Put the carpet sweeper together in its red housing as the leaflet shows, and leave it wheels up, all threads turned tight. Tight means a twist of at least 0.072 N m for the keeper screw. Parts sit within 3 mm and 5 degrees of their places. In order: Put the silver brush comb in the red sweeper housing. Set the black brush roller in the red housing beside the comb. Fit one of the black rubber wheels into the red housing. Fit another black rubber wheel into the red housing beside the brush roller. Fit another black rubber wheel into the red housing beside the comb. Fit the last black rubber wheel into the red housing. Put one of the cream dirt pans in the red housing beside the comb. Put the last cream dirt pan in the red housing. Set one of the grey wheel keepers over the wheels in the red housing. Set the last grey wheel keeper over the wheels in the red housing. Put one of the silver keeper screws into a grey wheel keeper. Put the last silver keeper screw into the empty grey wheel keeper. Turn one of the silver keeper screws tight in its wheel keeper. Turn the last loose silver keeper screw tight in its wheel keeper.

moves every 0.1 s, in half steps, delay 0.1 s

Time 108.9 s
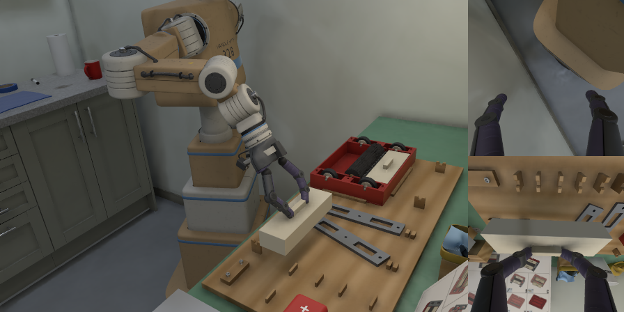C525 R525610430543584466562500578043t500470645i500530646e444541457 L499733676508600498411506454126t500575646i500426647e479609681

R555498610
R555496612
R555496610e614470501
R555496612500498500500
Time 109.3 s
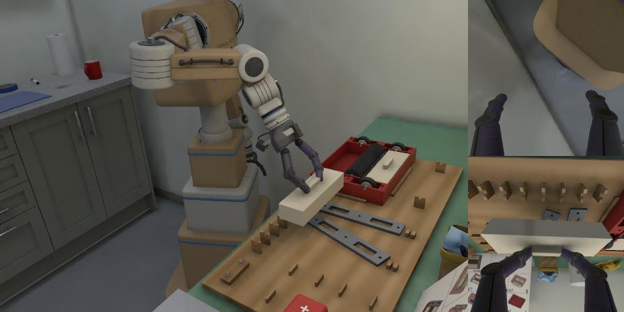C525 R538610456543584466562500579043t500470645i500530646e463536455 L499733676508600498411506454126t500575646i500426647e479609681

R555494610
R555498612e638464543
R557498614502500500500e646450565
R557496612e640450583
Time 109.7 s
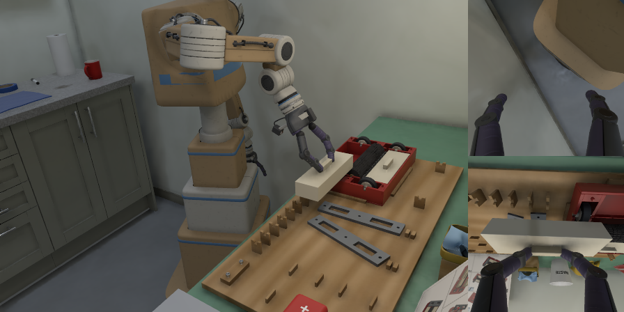C525 R550610478543584466561500579043t500470645i500530646e493528464 L499733676508600498411506454126t500575646i500426647e479609681

R553494608e622456595
R553496612e609464605
R553496610e593462614
R549498600e571476602
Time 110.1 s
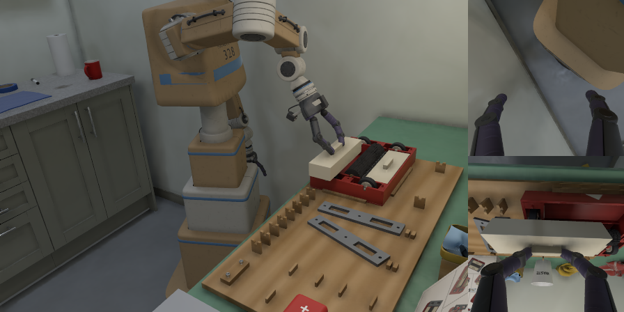C525 R560610498543584466561500579043t500470645i500530646e516520486 L499733676508600498411506454126t500575646i500426647e479609681

R540500582500498500500e550494580
R524510554
R512520528
R504516510
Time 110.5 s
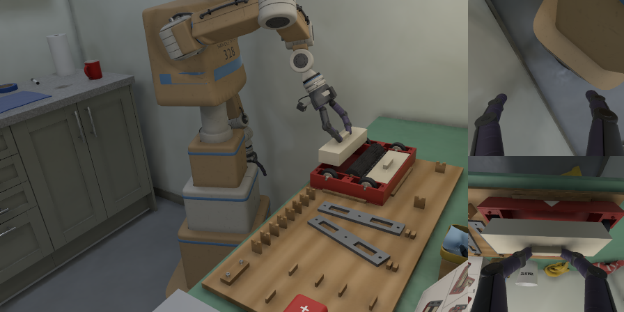C525 R568612513543584466561501579043t500470645i500530646e523521498 L499733676508600498411506454126t500575646i500426647e479609681

hold
hold
hold
hold
hold
